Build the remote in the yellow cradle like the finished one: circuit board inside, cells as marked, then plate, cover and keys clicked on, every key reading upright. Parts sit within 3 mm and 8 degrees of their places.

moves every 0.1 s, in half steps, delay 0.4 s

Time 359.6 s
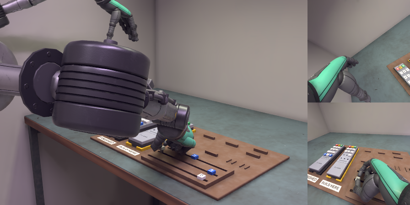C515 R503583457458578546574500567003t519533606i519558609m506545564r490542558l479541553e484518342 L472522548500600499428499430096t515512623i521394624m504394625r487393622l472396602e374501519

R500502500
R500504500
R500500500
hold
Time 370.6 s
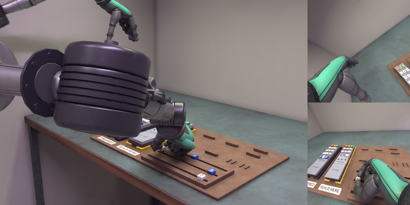C515 R504584458457576549580507560003t517533607i519557608m506545564r490542558l479541553e484518342 L472522548500600499428499430096t515512623i521394624m504394625r487393622l472396602e374501519

R500504500
hold
hold
hold
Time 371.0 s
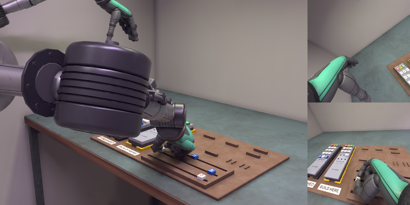C515 R504585458458577549580506560003t517533607i519557608m506545564r490542558l479541553e484518342 L472522548500600499428499430096t515512623i521394624m504394625r487393622l472396602e374501519

R500498500t500502498i500498499
R500496500t500500499i500499500
Rt500499500i500501500
R500494500t500498501i500502500
R499490498t500497501i500503500
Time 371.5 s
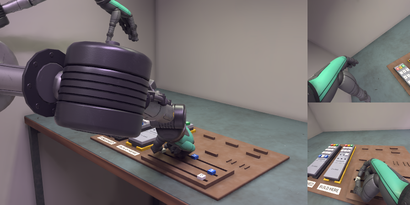C515 R504585458458577549580506560003t517533607i519557608m506545564r490542558l479541553e484519343 L472522548500600499428499430096t515512623i521394624m504394625r487393622l472396602e374501519

R497488500t500493501i499508500m500499504r500500502l500500502
R497490500496510498500t500495500m500500506r500500504
R496494501491520495500t500497499i499506500m500499507r500499503l501497503
R494496499485534491500t500500499m500500506l501498503
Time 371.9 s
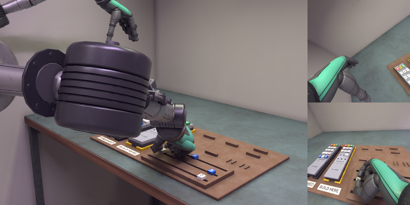C515 R504584458458577549580506560005t517532607i519559608m506545564r490542558l479541553e484518342 L472522548500600499428499430096t515512623i521394624m504394625r487393622l472396602e374501519

R494496499481544489500r500500502l500499503
R494494499480550488500r500500502l500500502
R496492501479552489500m500500501l500500502
R494496502475552491500r500500502e527480570
